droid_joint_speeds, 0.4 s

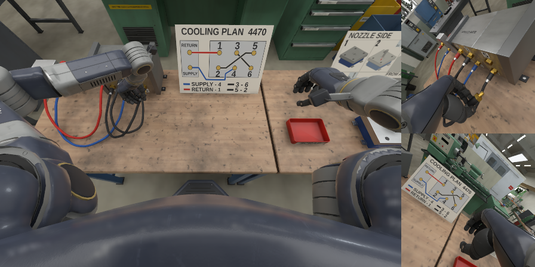R joints 106 100 -84 138 68 -48 47, 380 -299 1152, 21 0 -98, 98 0 21, 26, tips 15 26 124, 21 67 125, 4 68 126, -12 68 122, -28 70 110. L joints 42 83 -101 92 58 -97 121, 496 258 996, -8 -10 -99, -35 -93 12, 11, tips 16 -31 125, 20 -59 126, 4 -56 126, -13 -53 122, -28 -53 109. Torso joints 683. Base. Head 0 66. Camera 93 0 1521, 41 0 -91, 0 -100 0

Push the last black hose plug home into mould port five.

[0.00, 0.00, 0.00, 0.00, 0.00, 0.00, 0.00, 0.73, 0.000, 0.000, 0.000, 0.000, 0.000, 0.000, 0.000, 0.000, 0.000, 0.000, 0.000, 0.000, 0.000, 0.000, 0.000, -0.18, -0.03, 0.00, -0.40, -0.02, -0.23, 0.26, 1.00, 0.000, 0.000, 0.000, 0.000, 0.000, 0.000, 0.000, 0.000, 0.000, 0.000, 0.000, 0.000, 0.000, 0.000, 0.000, 0.000, 0.000, 0.000, 0.000, 0.00, 0.00]
